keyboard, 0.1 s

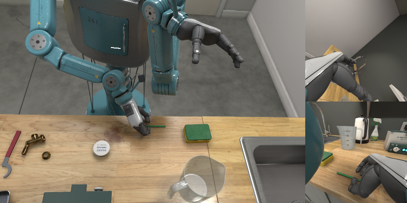R 69 797 431, 63 78 0, 5 -4 -100, 9, tips 17 30 106, 18 64 108, 6 44 75. L 196 394 402, 19 4 -98, -97 -13 -19, 96, tips 15 12 123, 21 -106 124, 4 -106 125. Camera 1706, 8 82 56, 99 -10 0

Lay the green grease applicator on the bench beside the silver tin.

R> d1 f2
